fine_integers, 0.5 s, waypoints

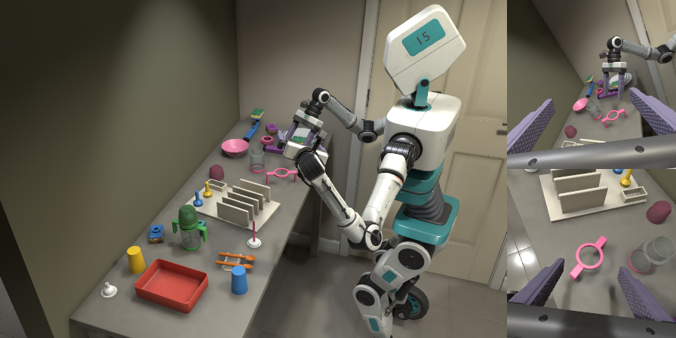R 532 73 144, 23 53 -82, 92 -38 1, 92. L 345 395 393, 56 -80 -20, -81 -48 -34, 128. Base. Camera -243 1589 1119, 46 -71 -53, -85 -53 -2
53179,7287,14389,-22557,-15098,-7262,9200,34487,39530,39287,17259,-13334,16953,12800,0,0,0

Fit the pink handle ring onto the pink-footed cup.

55268,13139,6245,-22790,-15053,-6960,9200,34483,39500,39294,17249,-13335,16951,12800,-1,-1,0
